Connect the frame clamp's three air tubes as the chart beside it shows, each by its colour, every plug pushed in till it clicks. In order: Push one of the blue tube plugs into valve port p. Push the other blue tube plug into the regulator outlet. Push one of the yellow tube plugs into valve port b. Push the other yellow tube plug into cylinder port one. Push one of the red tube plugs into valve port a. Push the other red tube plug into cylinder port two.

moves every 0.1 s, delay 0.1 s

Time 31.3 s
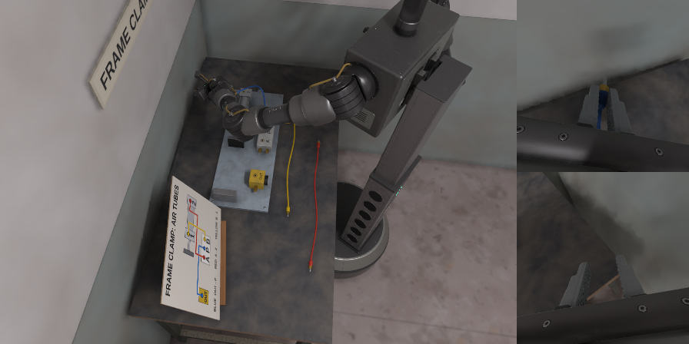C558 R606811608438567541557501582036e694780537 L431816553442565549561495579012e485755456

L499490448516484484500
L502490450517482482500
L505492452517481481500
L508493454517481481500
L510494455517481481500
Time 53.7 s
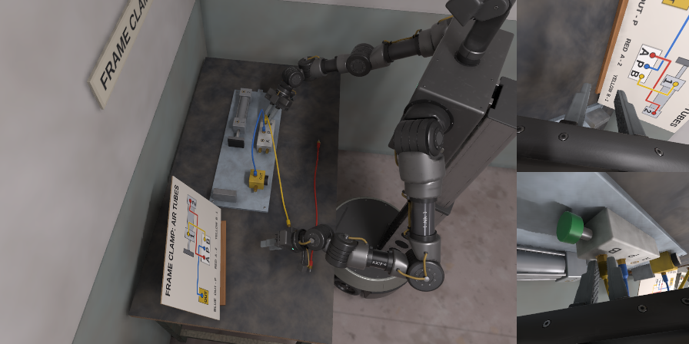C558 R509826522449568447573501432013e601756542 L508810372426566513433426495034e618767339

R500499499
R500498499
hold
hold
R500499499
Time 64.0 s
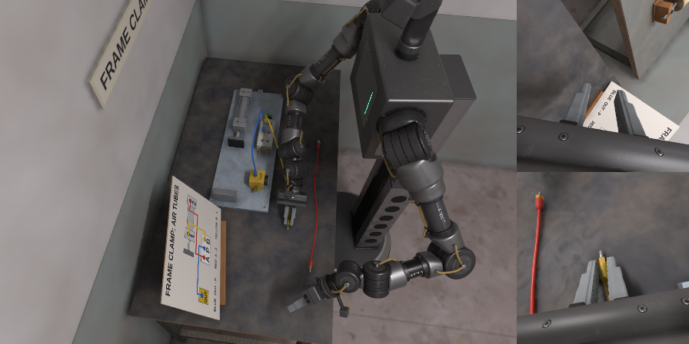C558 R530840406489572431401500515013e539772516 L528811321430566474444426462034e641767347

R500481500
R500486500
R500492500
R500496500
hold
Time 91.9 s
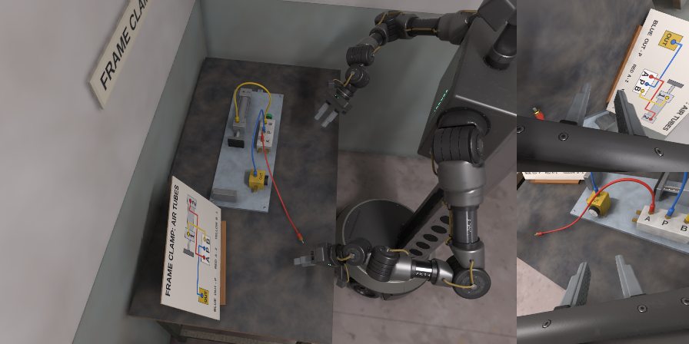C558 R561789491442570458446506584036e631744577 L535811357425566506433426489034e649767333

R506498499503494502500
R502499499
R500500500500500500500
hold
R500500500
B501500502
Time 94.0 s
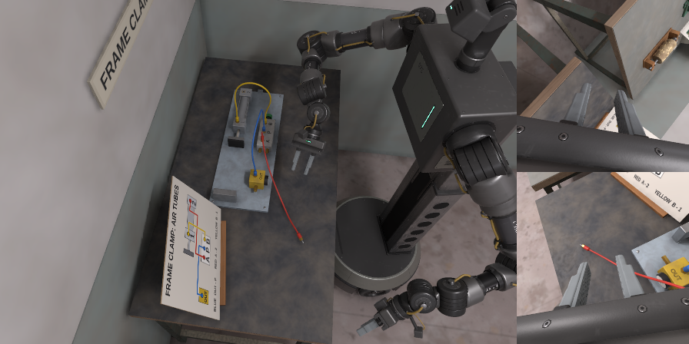C558 R538789432473570434408500538036e553743543 L580811303433566468448426457034e691767340

hold
hold
hold
hold
hold
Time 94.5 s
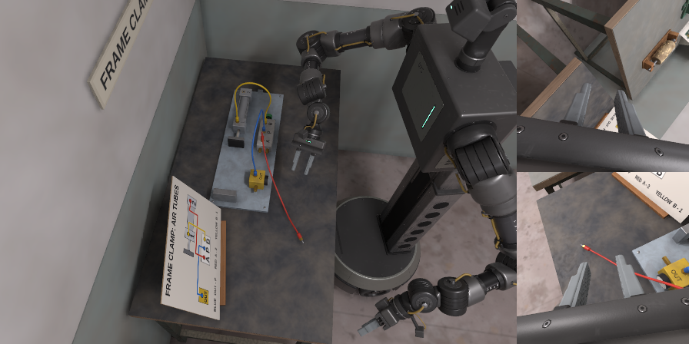C558 R538788433473570434408500538036e552743543 L580811303433566468448426457034e691767340

hold
R502508482500495500500
R504519464501489500500
R504529456502486499500
R504535457502486499500
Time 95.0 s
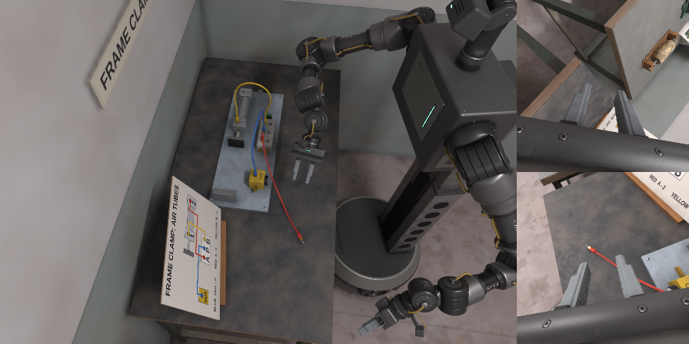C558 R539795421482571432403500526036e551746532 L580810303433566467448426457034e691767340

R505540460501487500500
R505542464500487500500
R504545467501488500500
R503545469501489501500
R503542473501491501500
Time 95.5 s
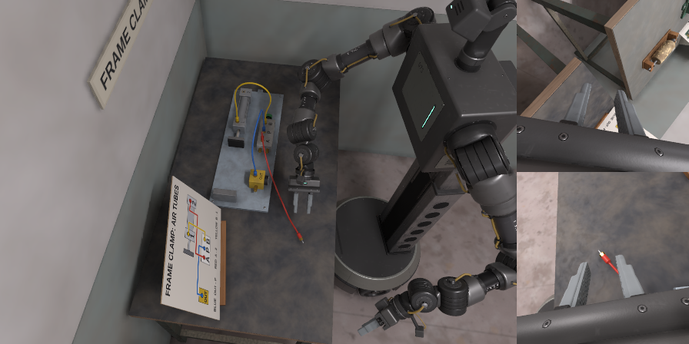C558 R541818402498572431400500503036e554753509 L580810304433566467448426457034e691767340

R502535479500494500500
R501525487500497500500
R500515494
R500507498
hold
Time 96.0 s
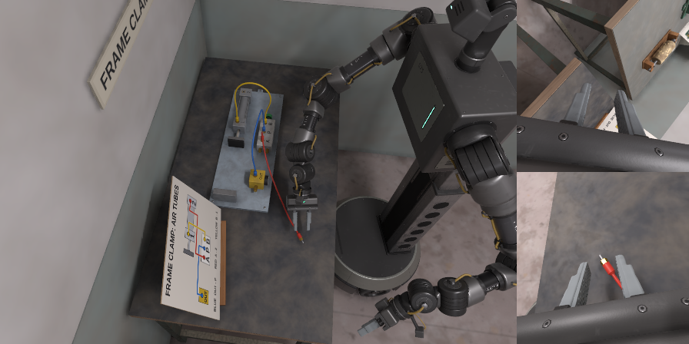C558 R542830395502572431400500497036e558756499 L580811303433566468448426457034e691767340

hold
hold
R499505498
R499510496500500500503
R499517494
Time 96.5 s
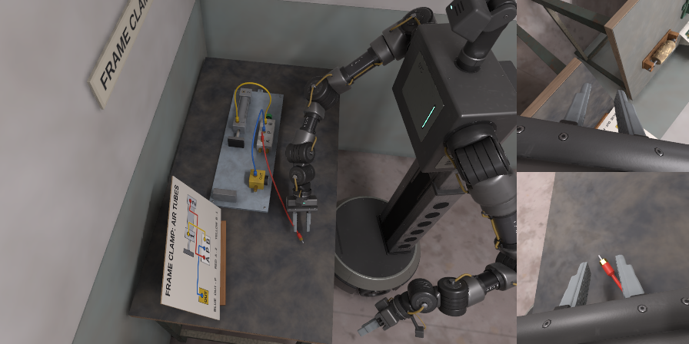C558 R541832394502572431400500497036e559757496 L580811303433566468448426457034e691767340

R498520493
R499519494
R499514497
R500509499
R500506500
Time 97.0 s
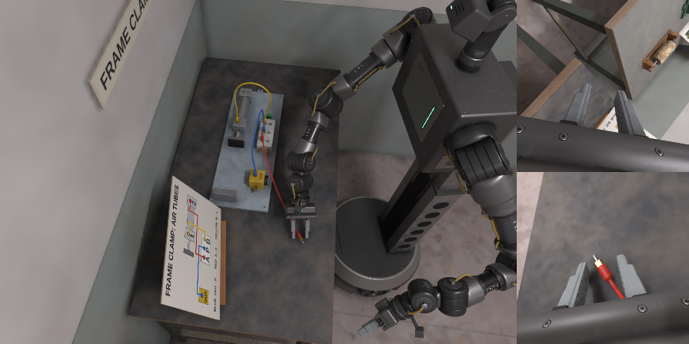C558 R541840391502572431400500497039e563759489 L580811303433566468448426457034e691767340

R500503501500500500497
hold
R500500500
R500500500500500500464
hold
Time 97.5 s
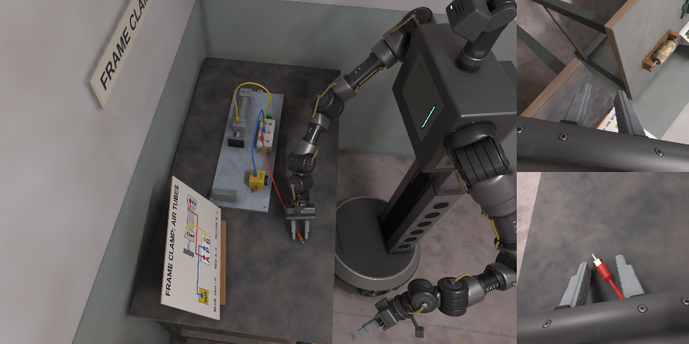C558 R541841391502572431400500497029e563759488 L580811303433566468448426457034e691767340

hold
hold
hold
R500496500
R500492500
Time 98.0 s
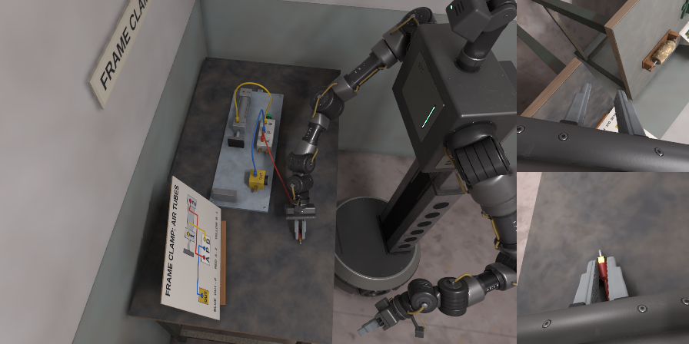C558 R541841391502572431400500497013e563759489 L580811303433566468448426457034e691767340

R499485500
R500481501
R500482500
R500487500
hold
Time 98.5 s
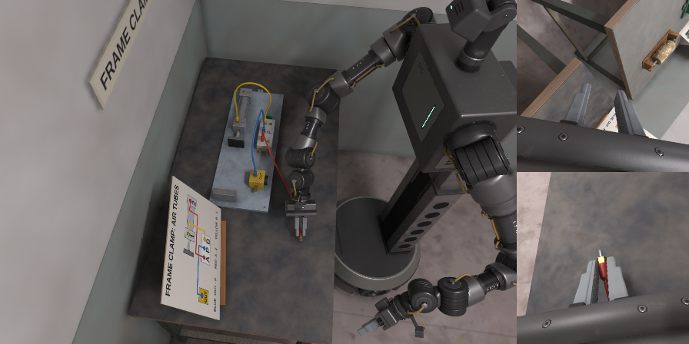C558 R541833392502572431400500497013e560757492 L580811303433566468448426457034e691767340

hold
hold
R502488505
R505475511
R507460520500501499500
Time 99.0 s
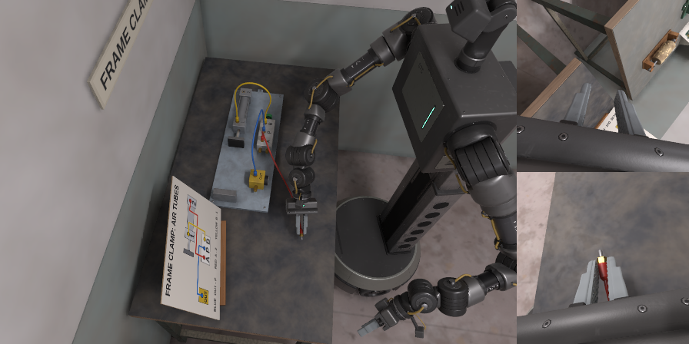C558 R542828393502573431400500497013e557755498 L580811303433566468448426457034e691767340

R509450525500502498500
R508446530500507495500
R507447532500512491500
R504448535499516489500
R503449537499519487500
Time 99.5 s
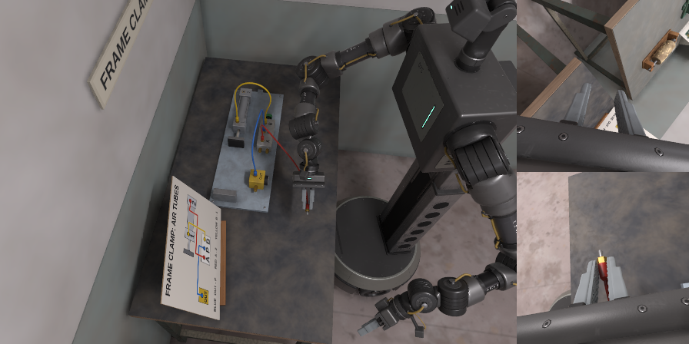C558 R546800409498572431402510514013e550748520 L580811303433566468448426457034e691767340

R502451540499521485500
R501452542499522484500
R500454543498523484500
R499456543497524484500
R497459546497526483500
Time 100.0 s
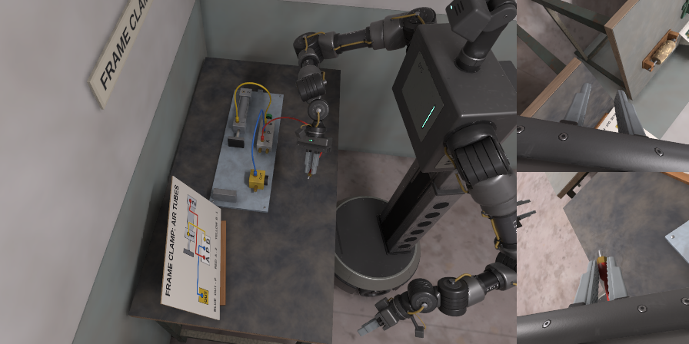C558 R546778429490571431418534547013e548739536 L580811303433566468448426457034e691767340

R495461548496526482500
R495463549496527481500
R495465549495527481500
R493469548495527482500
R491473548494527482500
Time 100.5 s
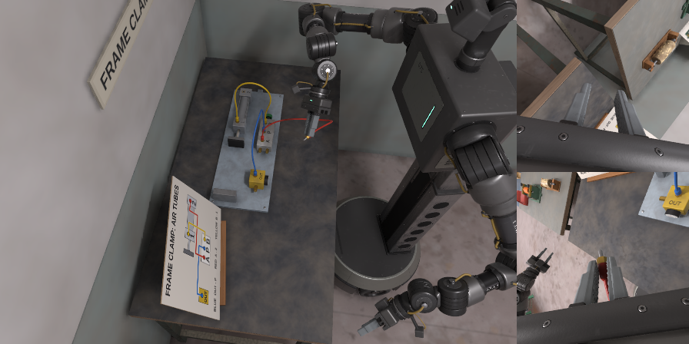C558 R543756457478571433469560573013e552720563 L580811303433566468448426457034e691767340

R489478548493528482500
R488483548492528482500
R488486548492527482500
R487488548492527483500
R485493547491527484500e538488535
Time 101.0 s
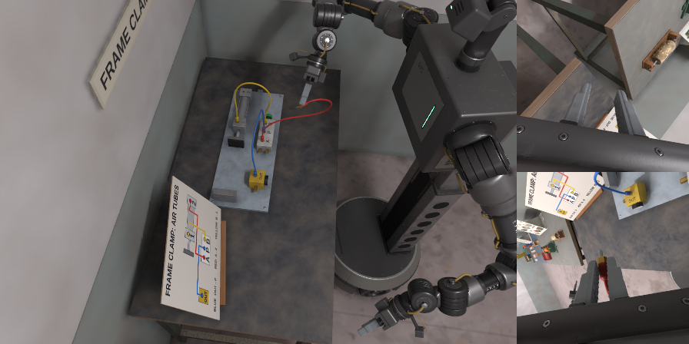C558 R538748480468570436521571567013e565713581 L580811303433566468448426457034e691767340

R483499546490527484500
R483503545490527484500
R482506545490527485500
R480509545489527486500
R479514546489527485500
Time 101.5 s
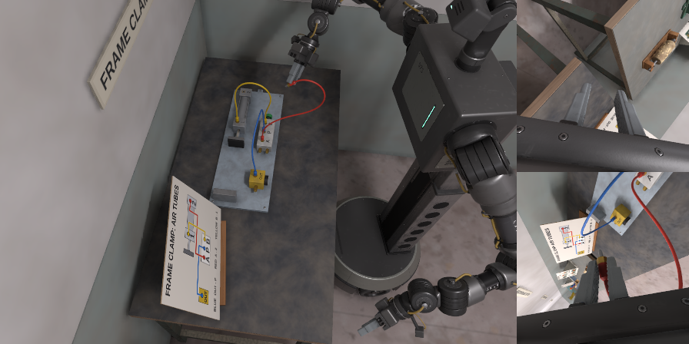C558 R528749506457569442571566526013e588709599 L580811303433566468448426457034e691767340

R478519545488527485500
R477524544487527487500
R476527544487527487500
R475529544487527487500
R475532542487526488500
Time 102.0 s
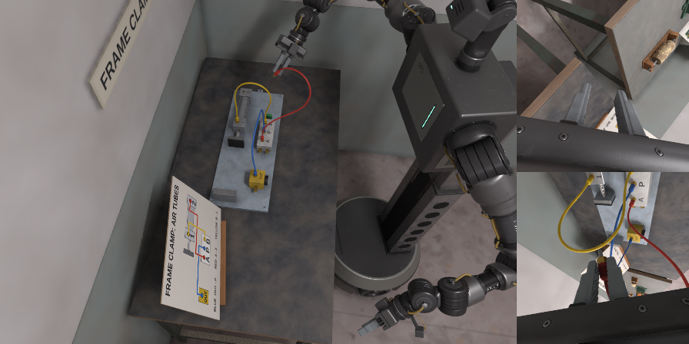C558 R515762530448569450585544473013e600710604 L580811303433566468448426457034e691767340

R474536541487526488500
R473539539487525489500
R473541536487524490500
R475541533488522492500e491515494
R476540530489519493500
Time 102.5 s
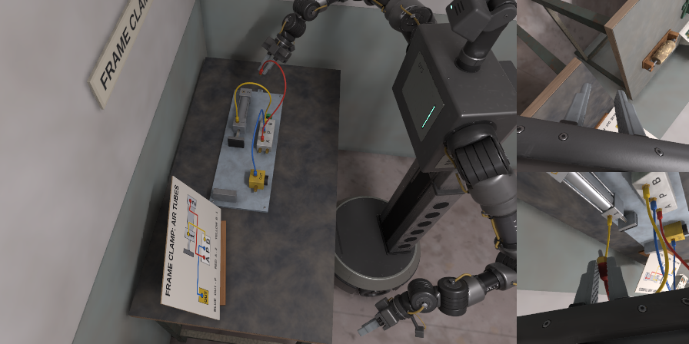C558 R503780549442569457572519433013e600716603 L580811303433566468448426457034e691767340

R478537525491517494500
R481536520492514495500
R483532516494511496500
R486528512496507498500
R489524508498504499500
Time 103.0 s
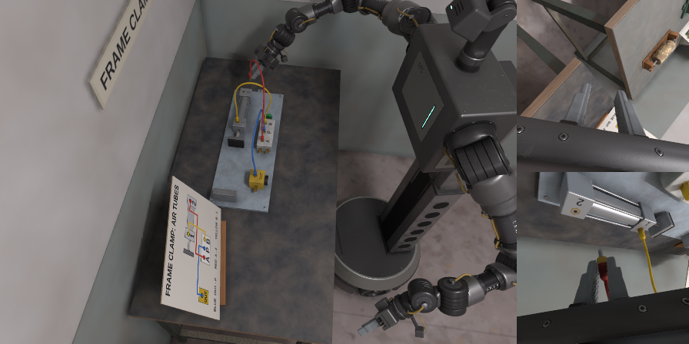C558 R492800562438569462552501415013e592727597 L580811303433566468448426457034e691767340

R491521506
R491519505
R491520505
R491520505
R492520505
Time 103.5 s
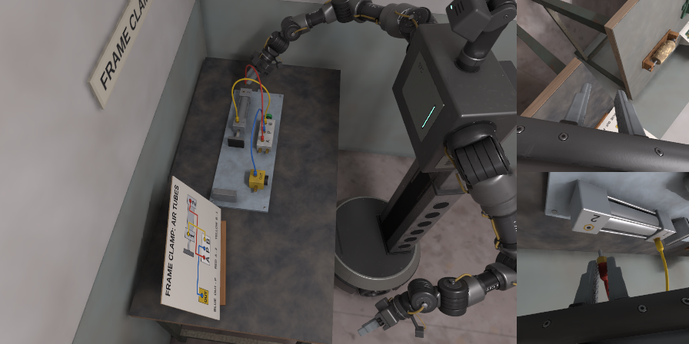C558 R487810565437568463551500414013e588733593 L580811303433566468448426457034e691767340

R493516505
R495511504
hold
hold
R500500500
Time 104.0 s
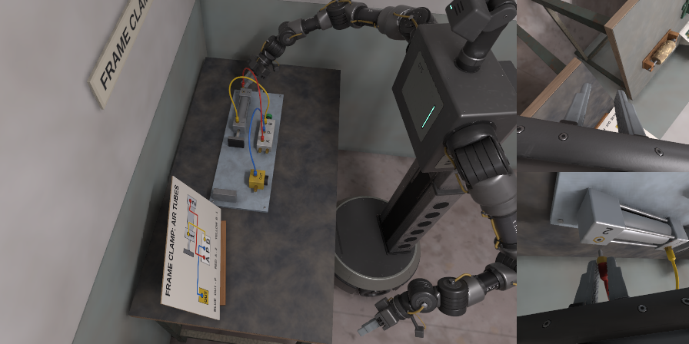C558 R485816566437568463551500414013e584737588 L580811303433566468448426457034e691767340

hold
hold
R500503499
R501505499
R501508500
R501509501
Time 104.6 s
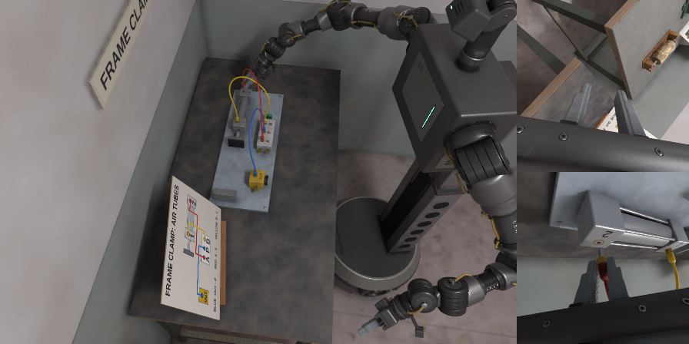C558 R485818566437568463551500414013e584738587 L580811303433566468448426457034e691767340

R500509500
R500509500
R501509500
R501511501
R502513502
